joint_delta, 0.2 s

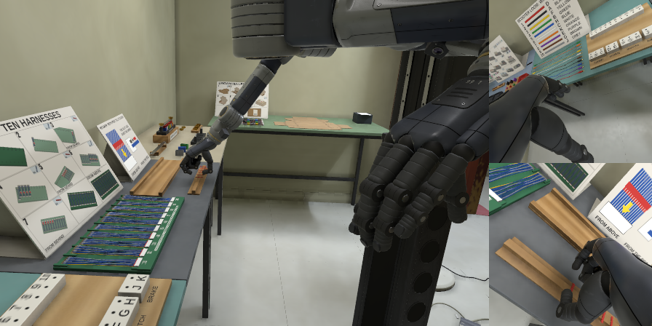R joints 97 84 -144 87 -10 -6 102, 331 -507 24, 0 0 -100, 97 -22 0, 20, tips 17 22 107, 17 71 108, 7 43 75, -10 40 66, -22 39 60. L joints -5 85 90 131 -54 -113 -118, 302 380 274, 0 0 -100, -100 0 0, 96, tips 15 12 123, 21 -106 124, 4 -106 125, -13 -107 122, -28 -104 102. Torso joints 653. Base. Camera 559 603 411, -33 -90 -28, -94 33 4

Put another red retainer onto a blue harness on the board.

R509492494478455496566501t500500500i500501500m500500500r500500500l500500500 L499498505499505503500500 T502
